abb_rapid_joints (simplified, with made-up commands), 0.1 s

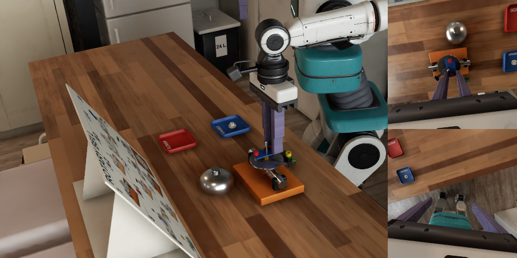R joints 133 10 -86 93 -47 98 -93, 304 20 1166, 0 0 -100, 0 -100 0, 128. L joints 41 123 -45 107 -66 84 18, 250 566 1008, 0 0 -100, 43 -90 0, 24. Torso joints 336. Base. Camera 310 1528 1616, 11 -86 -50, -99 -7 -9
T_ROB_R: MoveAbsJ [132.6,9.9,-86.1,92.8,-47.1,97.7,-92.6], v10, fine, tool0;
T_ROB_R: g_MoveTo 128.0;
T_ROB_L: MoveAbsJ [41.4,123.2,-45.2,106.8,-66.3,84.4,17.9], v10, fine, tool0;
T_ROB_L: g_MoveTo 24.1;
Set_torso [336.4];
Set_base [0.0,0.0,0.0];

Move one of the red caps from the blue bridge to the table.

T_ROB_L: g_MoveTo 0.1;
Set_base [-0.1,0.0,0.0];
